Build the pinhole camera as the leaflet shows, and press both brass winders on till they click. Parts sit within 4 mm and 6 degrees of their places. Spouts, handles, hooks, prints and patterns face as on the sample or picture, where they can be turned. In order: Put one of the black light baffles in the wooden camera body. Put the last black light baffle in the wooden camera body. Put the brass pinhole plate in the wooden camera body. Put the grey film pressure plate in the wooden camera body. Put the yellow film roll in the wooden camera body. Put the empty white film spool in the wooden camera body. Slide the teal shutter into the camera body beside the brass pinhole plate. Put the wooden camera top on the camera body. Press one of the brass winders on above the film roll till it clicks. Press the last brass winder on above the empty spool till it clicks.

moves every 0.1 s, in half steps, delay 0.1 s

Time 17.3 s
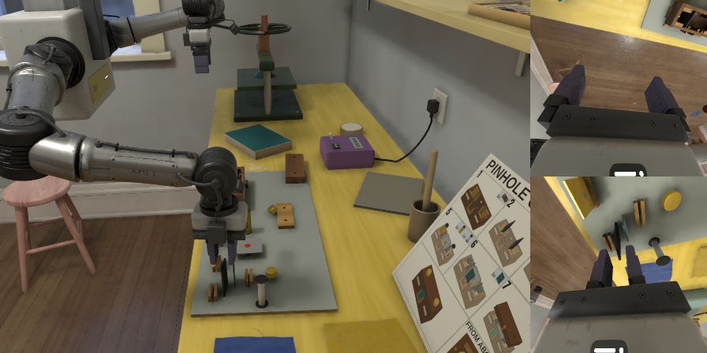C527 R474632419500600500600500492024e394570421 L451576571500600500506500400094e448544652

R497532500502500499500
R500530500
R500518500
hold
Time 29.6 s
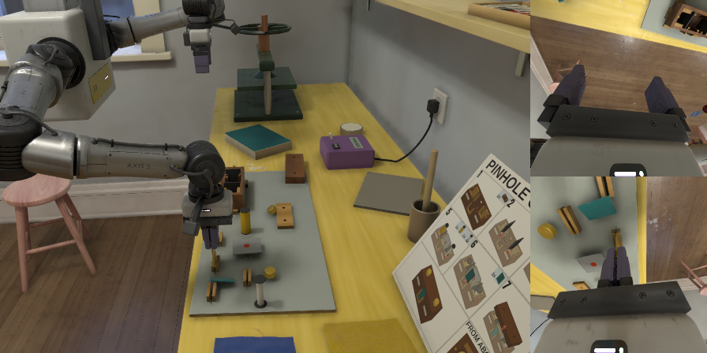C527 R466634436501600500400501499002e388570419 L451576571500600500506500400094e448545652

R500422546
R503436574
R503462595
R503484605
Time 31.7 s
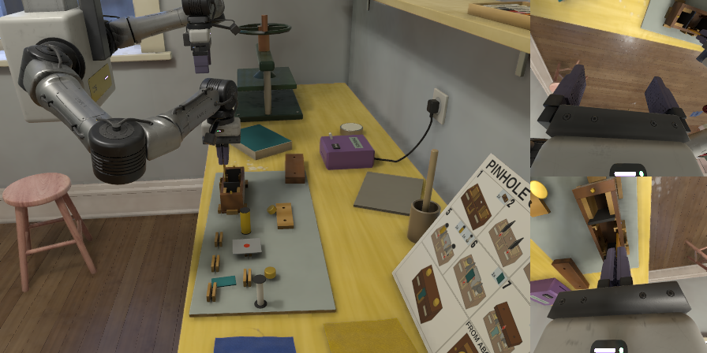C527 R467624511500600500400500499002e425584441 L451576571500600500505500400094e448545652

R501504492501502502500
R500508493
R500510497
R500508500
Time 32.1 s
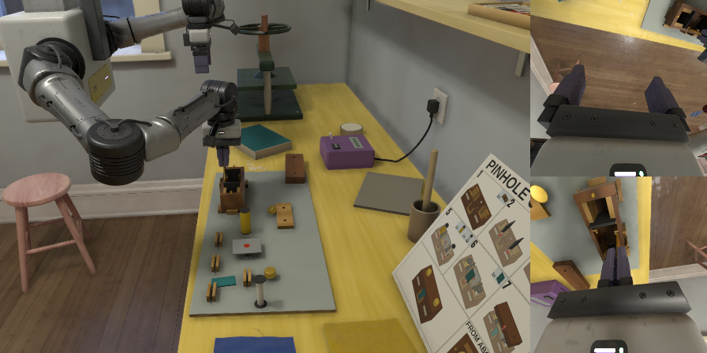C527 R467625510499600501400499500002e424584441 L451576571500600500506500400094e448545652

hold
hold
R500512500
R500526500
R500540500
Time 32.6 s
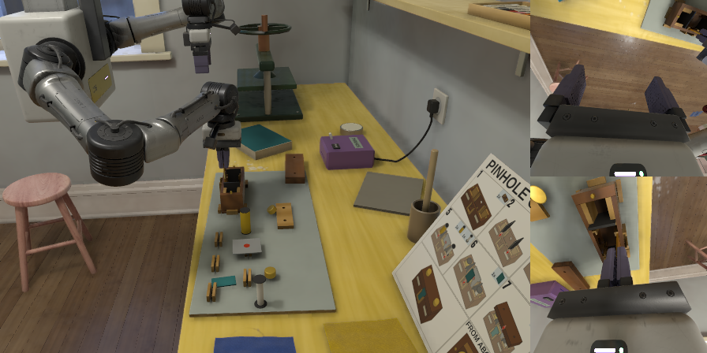C527 R467626510499600501400499500002e424585441 L451576571500600500506500400094e448545652

R500546500
R500542500
R500530500
R500516500
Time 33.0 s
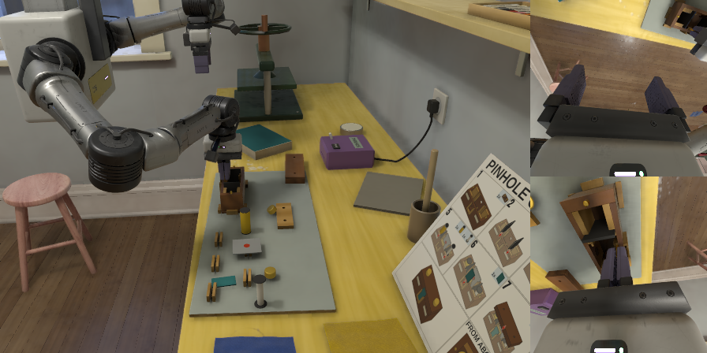C527 R467635510499600501400499500002e423588441 L451576571500600500506500400094e448545652

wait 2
R500502500500500500540
R500502500500500500540
R500502500500500500540
R500502500500500500540
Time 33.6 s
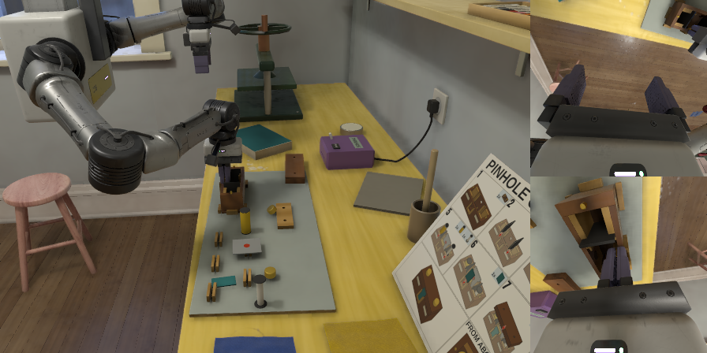C527 R467637510499600500400499499002e423589442 L451576571500600500506500400094e448545652

R500502500500500500540
R500500500500500500540
R500498500500500500540
R500498500500500500540
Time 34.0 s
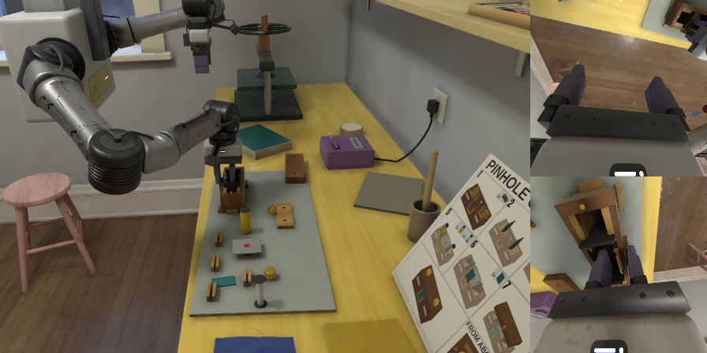C527 R467637510499600500400499499031e423589442 L451576571500600500506500400094e448545652

R500500500500500500534
hold
hold
hold
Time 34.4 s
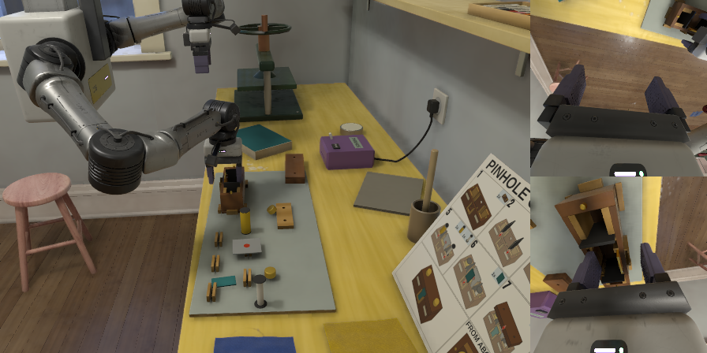C527 R467637510499600500400499499067e423589442 L451576571500600500506500400094e448545652

hold
hold
R500492500
R500478500
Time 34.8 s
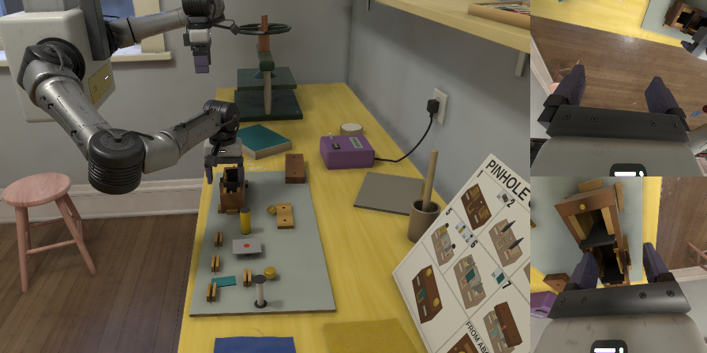C527 R467637510499600500400499499070e423589442 L451576571500600500506500400094e448545652

R503468491502492503500
R509470474506480505500
R514480461508472509500
R515490455511466512500
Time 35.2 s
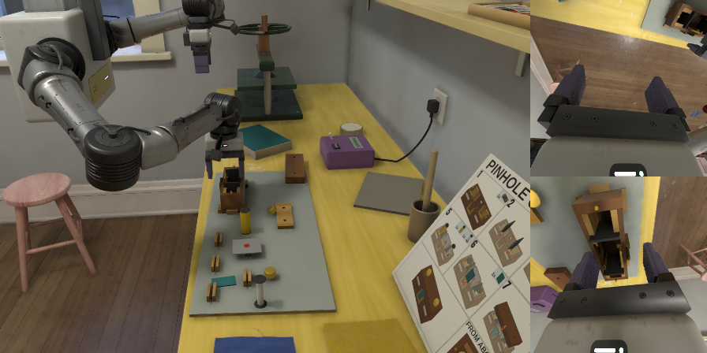C527 R468632507497600503401497490070e422587440 L451576572500600500506500400094e448545652

R514496454512464514500
R516498453511464512500
R516498453511464512500
R516500453511464512500
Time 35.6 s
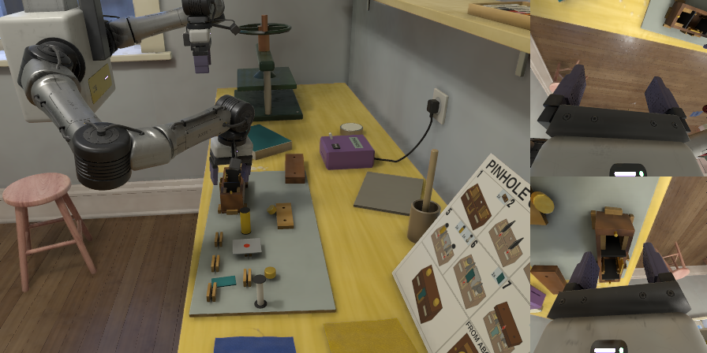C527 R472631497486599508407490465070e419584437 L451576571500600500506500400094e448545652

R516500453512464511500e500488497
R516500453512464511500
R516498453511464512500
R515500451511464512500
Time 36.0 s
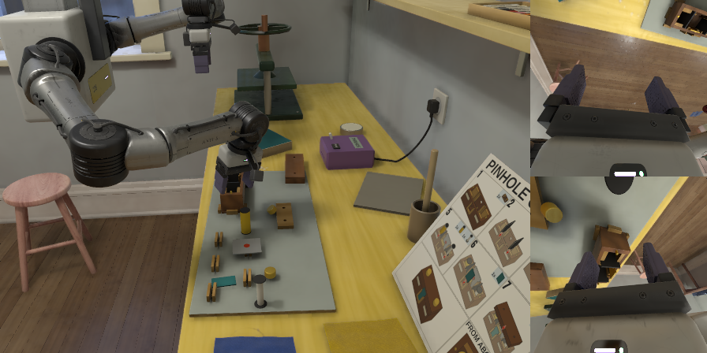C527 R475630487475596512420487441070e419582436 L451576571500600500506500400094e448545652

R516500453511464512500
R515500451511464512500
R516498453511462512500
R515498451511464512500
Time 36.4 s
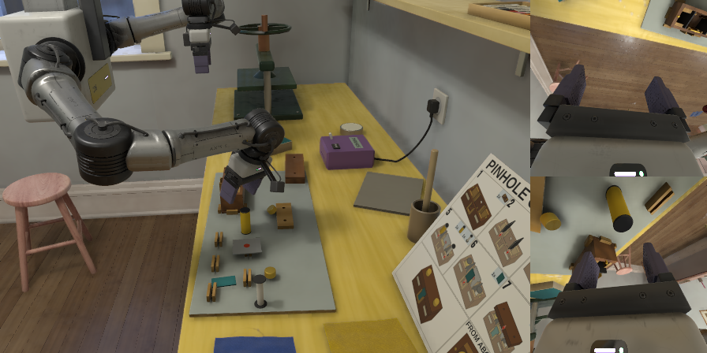C527 R478630477463592512440486421070e421582437 L451576571500600500506500400094e448545652

R515500451511464512500
R515500451510464510500e521484512
R516500450511464509500e526474513
R518498449512464511500e529470517
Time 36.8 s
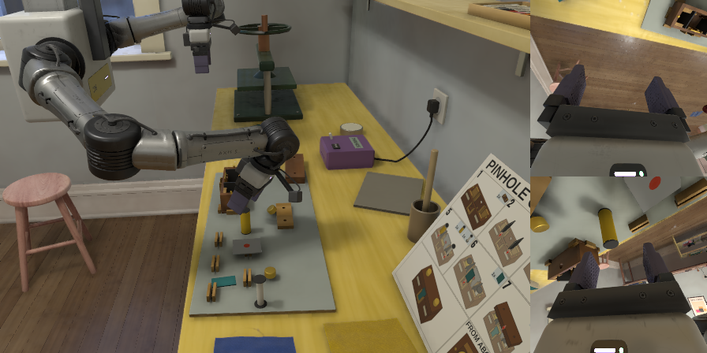C527 R481630466453588508464489408070e424581440 L451576571500600500506500400094e448545652

R516502450511464512500e532474522
R515506451511462512500e532478524
R516514453510464510500e531486527
R516522453510466510500e532498532
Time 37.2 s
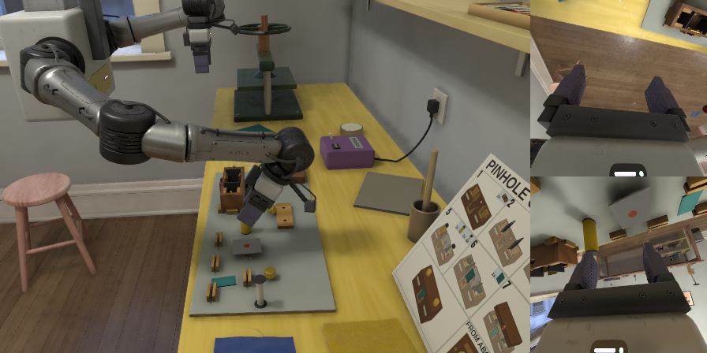C527 R484631456444583502490495401070e430575444 L451576571500600500506500400094e448544652

R513528462508472509500e526508531
R507530478505484504500
R501524492501492502500
R500512497
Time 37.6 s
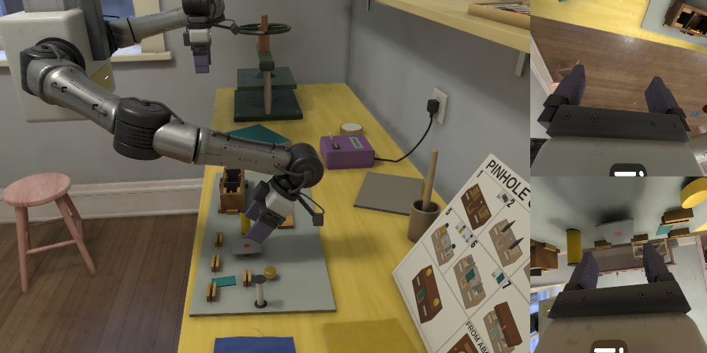C527 R487636449440580497506500400070e436576450 L451576571500600500505500400094e448545652

hold
hold
hold
R500508500
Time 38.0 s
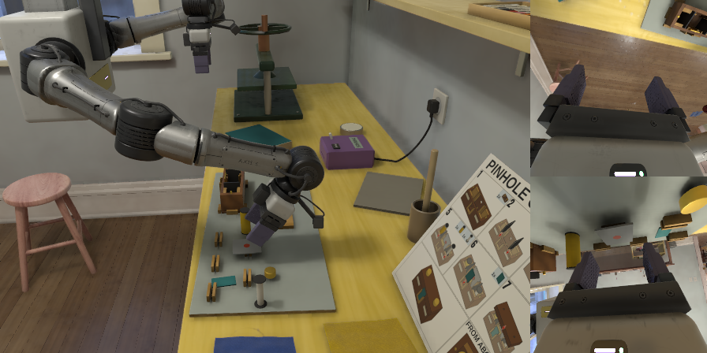C527 R487637449440580496507500400070e436577450 L451576571500600500505500400094e448545652

R500518500
R498528501
R498530501
R498528501
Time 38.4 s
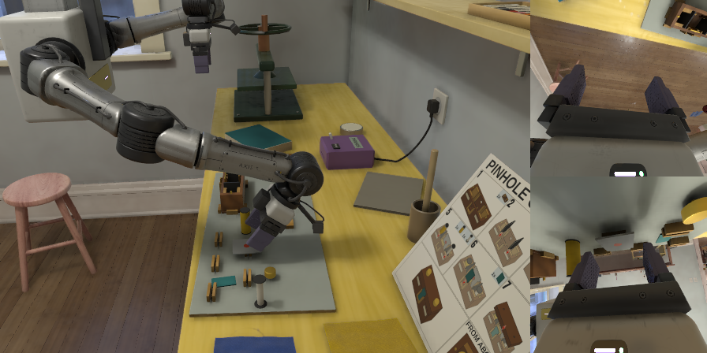C527 R486641449440580496507500400070e436579451 L451576571500600500506500400094e448545652

R500520500
hold
R500502500
hold
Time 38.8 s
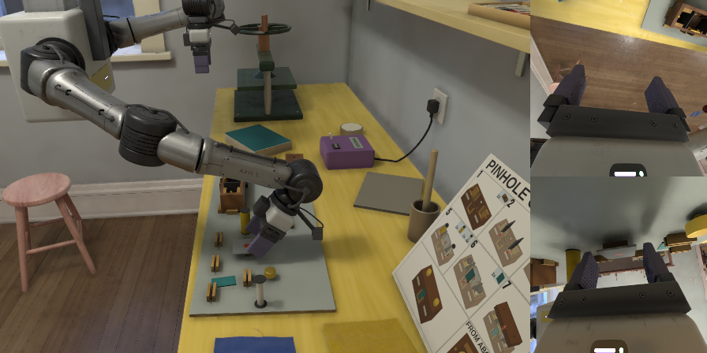C527 R486645449440580496507500400070e437581453 L451576571500600500506500400094e448545652

hold
R500500500500502500460
R500500500500502500460
R500500500500500500460
hold
R500500500500500500460
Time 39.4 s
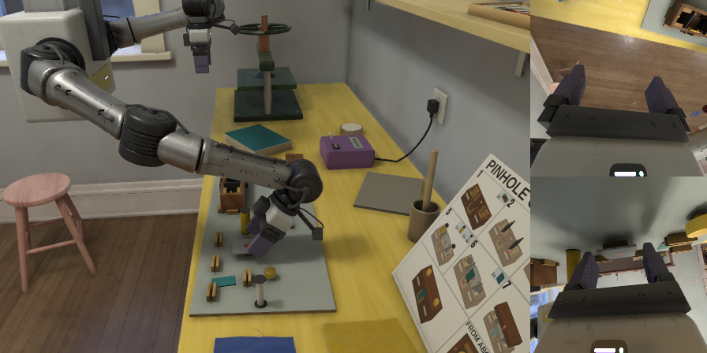C527 R486645449440580496506500400069e437581453 L451576571500600500506500400094e448545652

R500500500500500500460
R500500500500500500490
R500500500500500500490
R500492500500500500490
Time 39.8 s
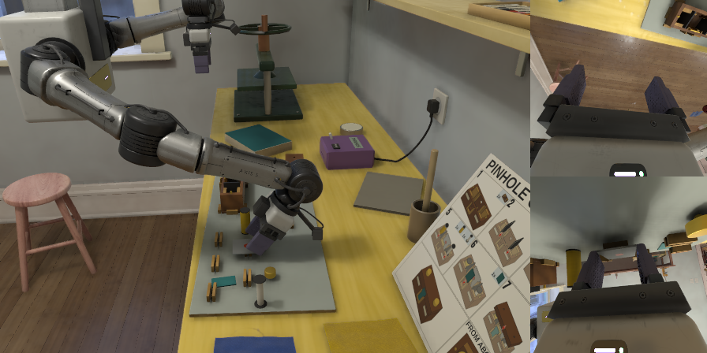C527 R486645449440580496506500400052e437581453 L451576571500600500506500400094e448545652

R500478500
R500452503
R499424506500500497500
R498408518502500489500
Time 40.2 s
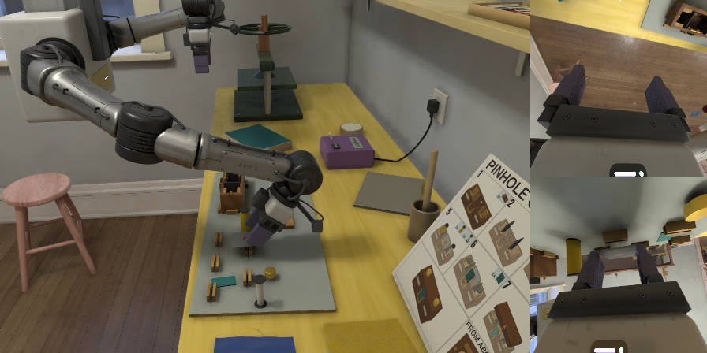C527 R486638450440580496507500400052e436579451 L451576572500600500506500400094e448545652

R495408535501502480500e464444452
R494424551501502473500e458452454
R492450562502502467500
R491474567504502463500
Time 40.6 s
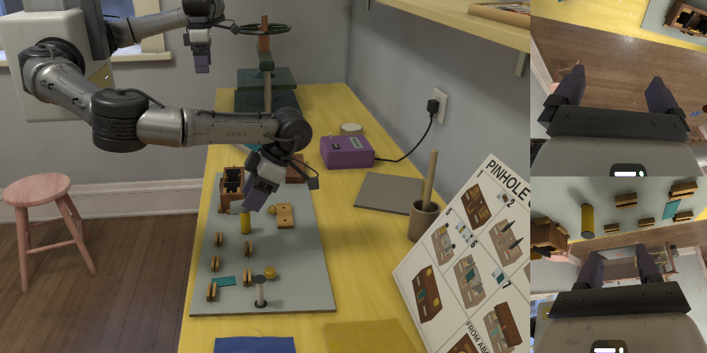C527 R485621457454589496506499400052e429568442 L451576571500600500505500400094e448545652

R489490568503502462500
R492500569503502462500
R492504569503502462500
R492502569503502462500
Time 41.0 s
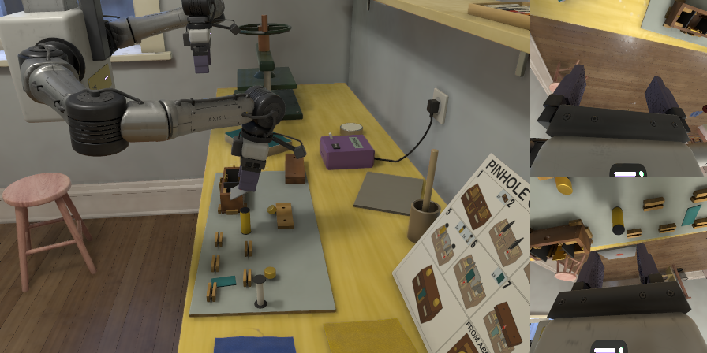C527 R484619472480598498504499400052e421567435 L451576571500600500506500400094e448545652

R492502566503502462500
R494500568503500462500
R492500569503500462500
R492500569503502462500
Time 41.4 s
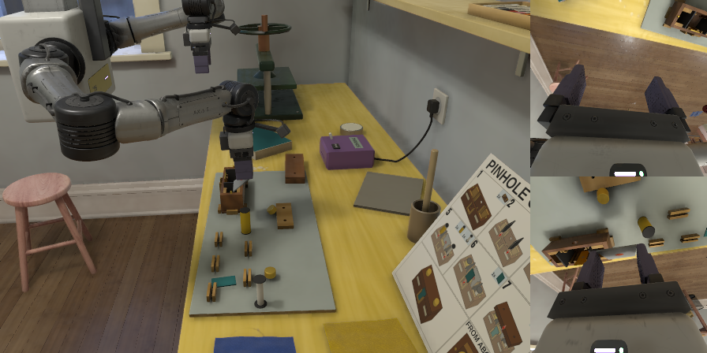C527 R482619486508600499503499400052e417568432 L451576571500600500506500400094e448545652

R492500566502502464500e500504500
R492500566501502463500e510502508
R492502566503502462500
R491512565502500464500
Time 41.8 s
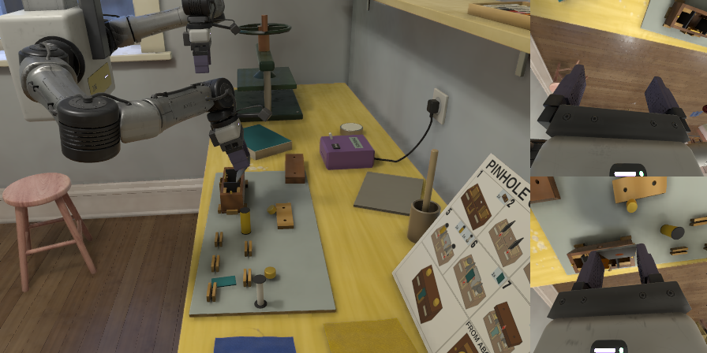C527 R480619500535594500501499400052e418569433 L451576571500600500506500400094e448544652

R491520560502500467500
R496528547502500474500
R498528526501500484500
R499520506
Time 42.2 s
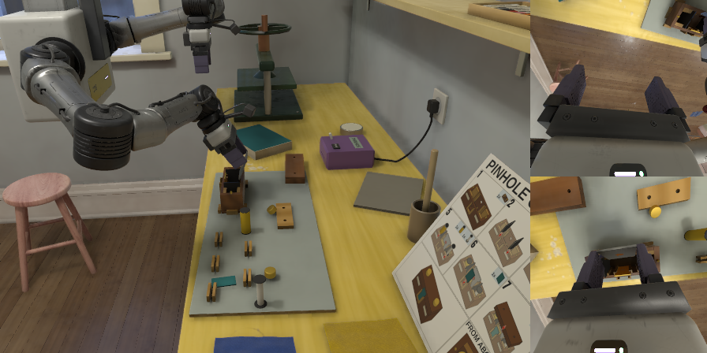C527 R479623511554584501501500400052e421574436 L451576572500600500506500400094e448545652

R499510498
hold
hold
hold
R503500500
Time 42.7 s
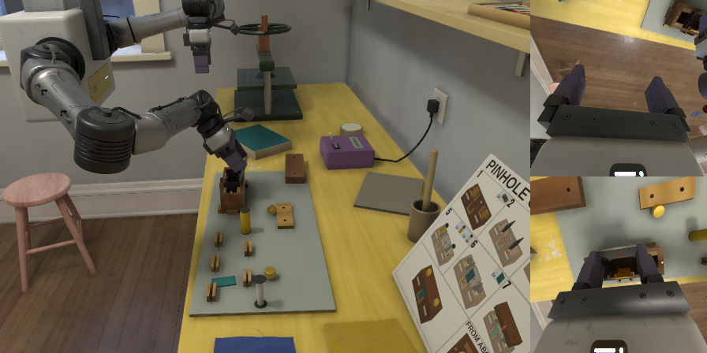C527 R479625511555584501501500400052e422576437 L451576571500600500506500400094e448545652

R503502500498502501500
R501504502
R501506502
R500504500
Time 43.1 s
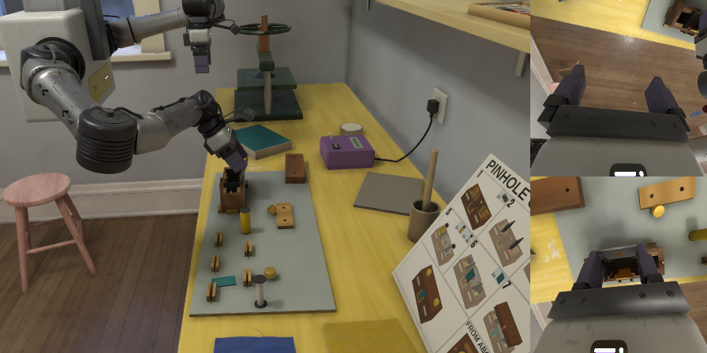C527 R479626512554584500500500400052e422576437 L451576571500600500506500400094e448545652

R497502500
R494504499
R494504499
R496502501
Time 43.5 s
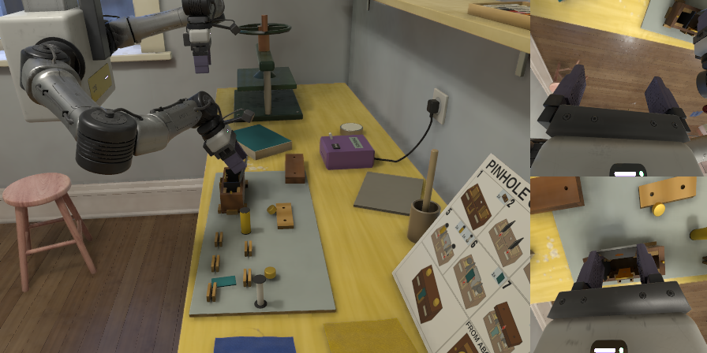C527 R479627512555584500500500400052e422577437 L451576571500600500506500400094e448545652

R496500501
hold
hold
hold
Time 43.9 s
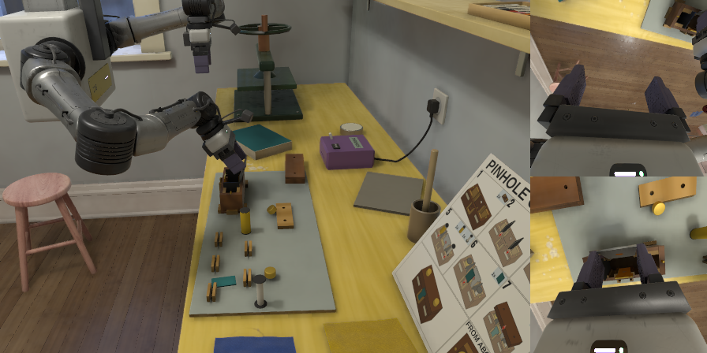C527 R478627512555584500500500400052e422577437 L451576571500600500506500400094e448545652

R496502501501500487505
R493504500500500476500
R490506500500500468500
R490506500502500467500
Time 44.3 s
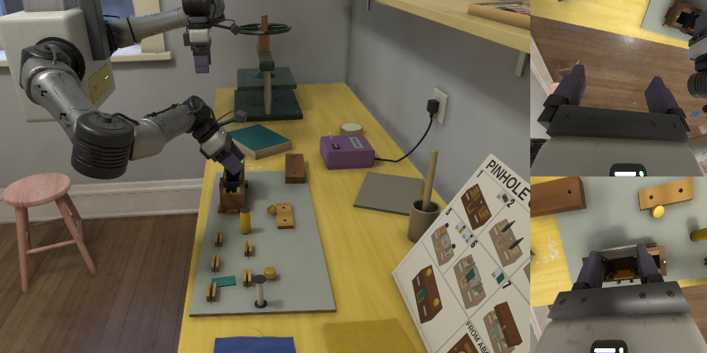C527 R477627512564577500500500400052e420578436 L451576571500600500505500400094e448545652

R490510500502500467500
R490512500499500471500
R493512500499500488500e497506500
R496510501500500507500
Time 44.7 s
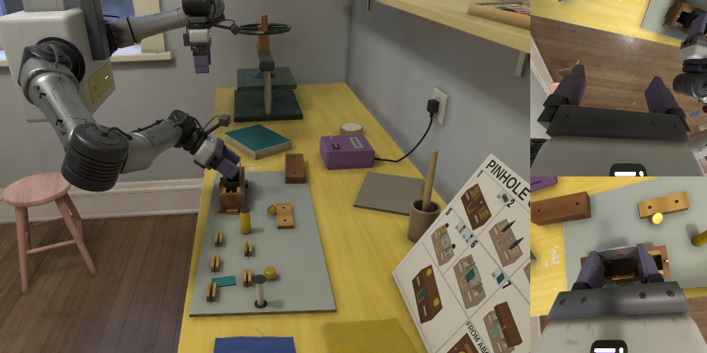C527 R475629512578562500500500400053e416584435 L451576571500600500506500400094e448545652

R500506500500500522500
R497504500501500526500
R496504501501500529500
R496504501499500530500
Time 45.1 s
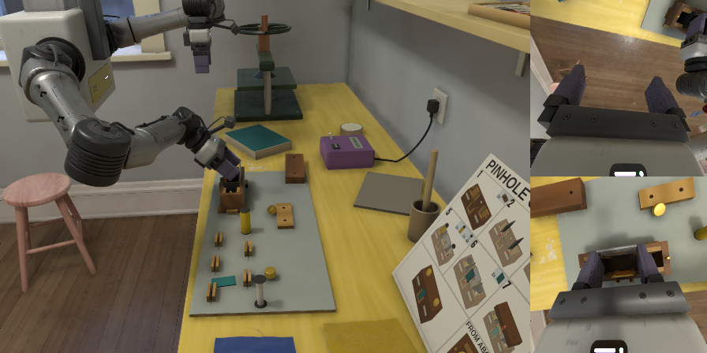C527 R474631512569573500500500400053e418582435 L451576571500600500506500400094e448545652

R497504500500500532500
R497504500500500534500
R497504500500500534500
R496502501500500534500
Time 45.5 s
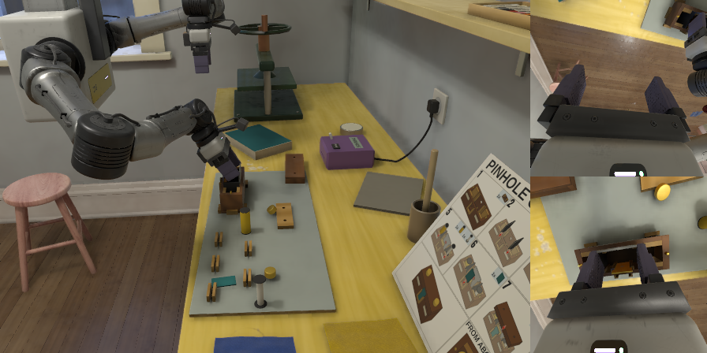C527 R474632512550587500500500400053e421579436 L451576571500600500506500400094e448545652

R496502501500500534500
R497502500500500534500
R497502500500500532500e519486513
R498502501502500530500
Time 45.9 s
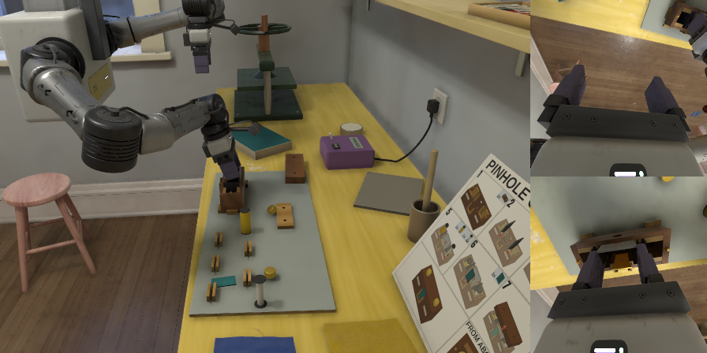C527 R473632512527596500500500400053e424577439 L451576571500600500506500400094e448545652

R498502501501500529500
R498502501499500527500
R498502501500500524500
R499502498499500520500
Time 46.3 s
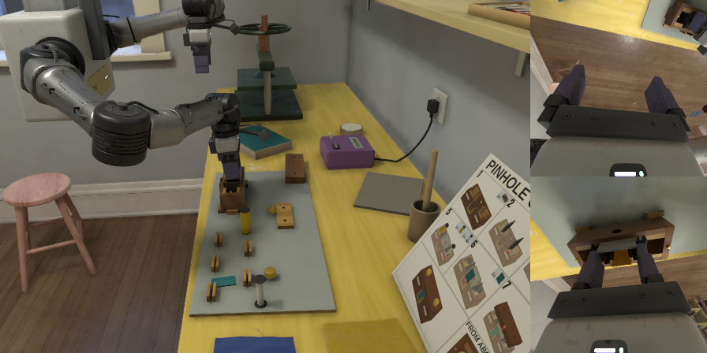C527 R473633512507600500500500400053e428575442 L451576571500600500506500400094e448544652

R500506500
R500508500
R500506500500502500500
hold
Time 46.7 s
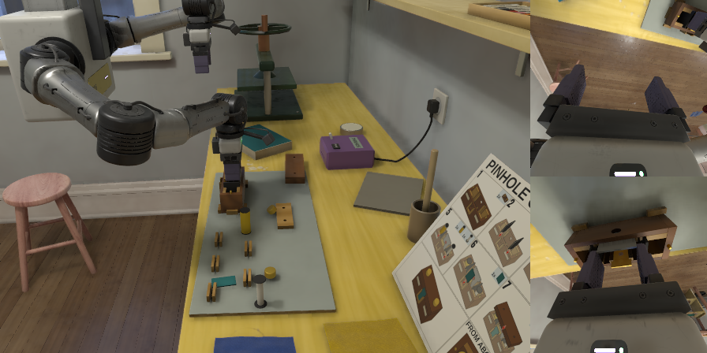C527 R473634512501600500500500400053e429576443 L451576571500600500505500400094e448544652

hold
R500500500500500500510
R500500500500500500504
hold
R500488500
R501476494500498500500
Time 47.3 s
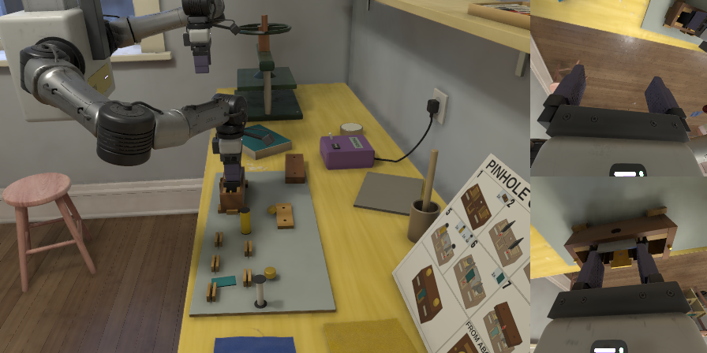C527 R473634512501600500500500400056e429576443 L451576571500600500506500400094e448544652

R505470479500488500500
R510474462500478500500
R513482445500470500500
R516492435500466500500
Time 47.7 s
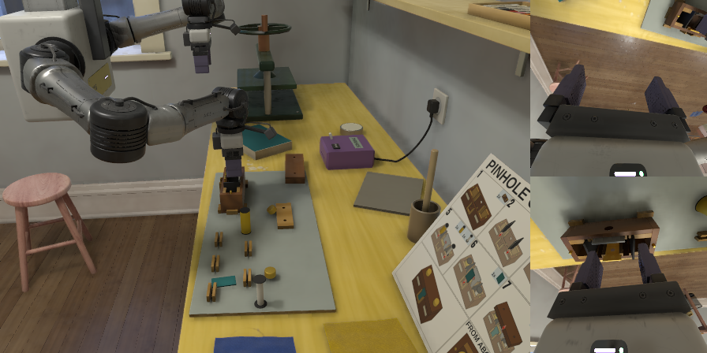C527 R474628506501600500511500401057e427573441 L451576571500600500506500400094e448544652

R516496433498464501500
R516498433498462501500
R518500431500462500500
R517500430500462500500e474486479
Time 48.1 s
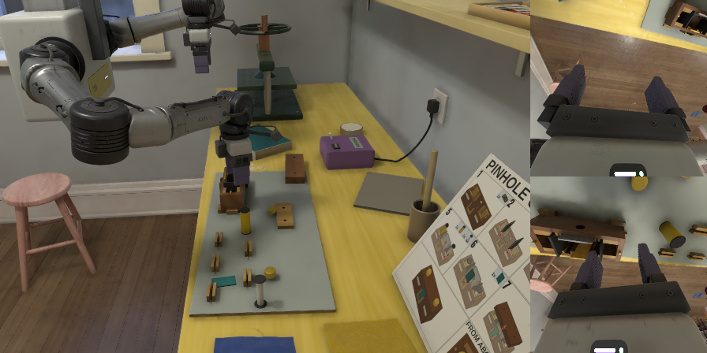C527 R478627492500600500537500407057e421571435 L451576571500600500506500400094e448544652

R516502433500462500500
R518504434500462500500
R516510435500464500500
R513514442500468500500
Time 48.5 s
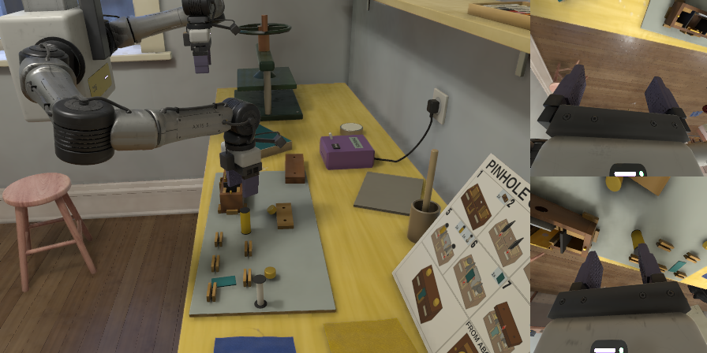C527 R481628478500600500560500420057e416569431 L451576571500600500506500400094e448544652

R509518460499478498500
R507518478499488498500
R503512493
R502506499500498500500
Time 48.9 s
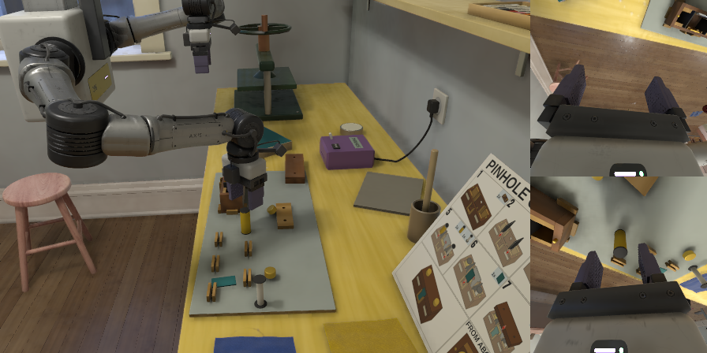C527 R483631470500600500571500430057e413570430 L451576571500600500506500400094e448544652

hold
R500500500
R500502500500500500487
R500514500
R500526500
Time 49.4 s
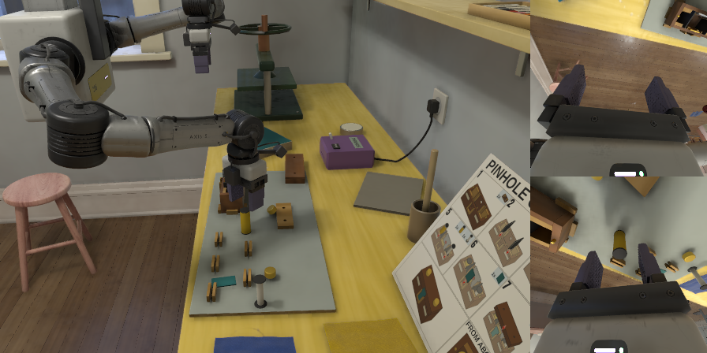C527 R483632470500600500571500430057e413570430 L451576571500600500506500400094e448544652

R500530500
R500528500
R500518500
hold
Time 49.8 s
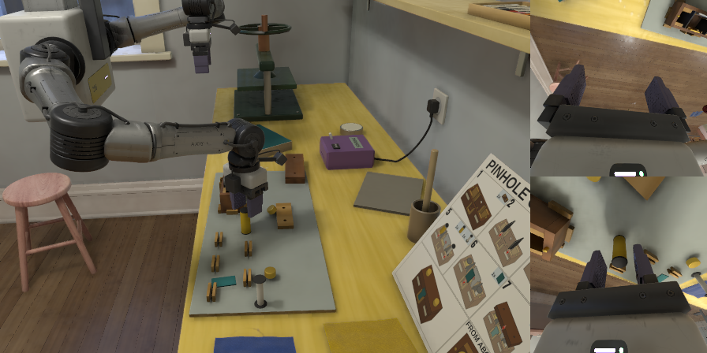C527 R483637470500600500571500430044e414572431 L451576571500600500506500400094e448544652

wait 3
R500500500500500500460
R502500499500500500460
R502500499500500500460
R500500500500500500460
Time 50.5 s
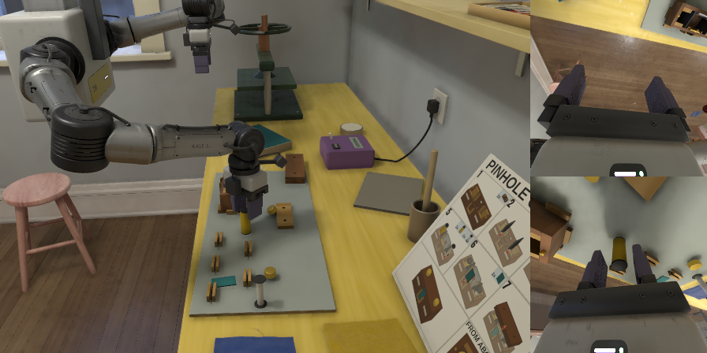C527 R483638470500600500571500430037e414573431 L451576571500600500506500400094e448544652

R500500500500500500468
hold
hold
hold
R500492500
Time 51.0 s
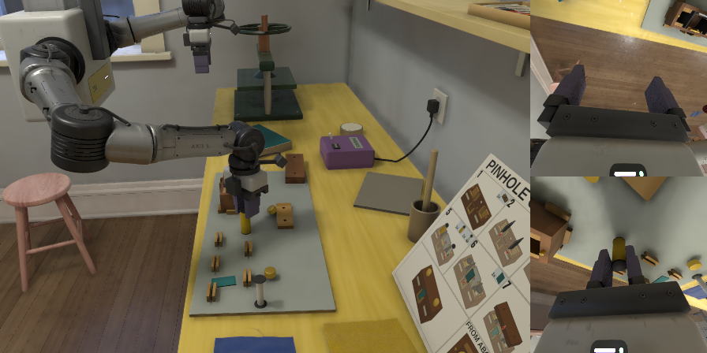C527 R483638470500600500571500430024e414573431 L451576571500600500506500400094e448544652

R500478500
R498452504500498500500
R496424512500496500500
R495414531500488500500e504470499
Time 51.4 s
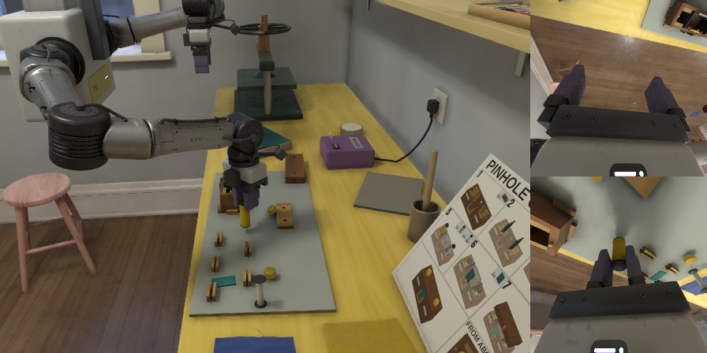C527 R483632471500600500572500431024e414571430 L451576571500600500506500400094e448544652

R491420557500478500500e517468507
R486442581500470500500
R482468593500464500500
R481490596501462502500
